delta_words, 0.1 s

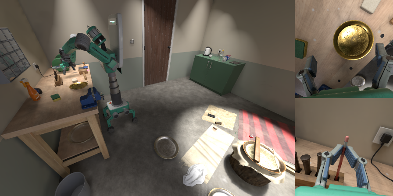R -1199 477 1344, -77 5 -63, -63 1 78, 8. L -847 445 1126, -21 98 4, 23 0 97, 116. Base. Camera 1515, 1 57 82, 100 -1 0

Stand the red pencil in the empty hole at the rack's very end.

R down 6 tipaway 0 close 7 L right 0 B500500500
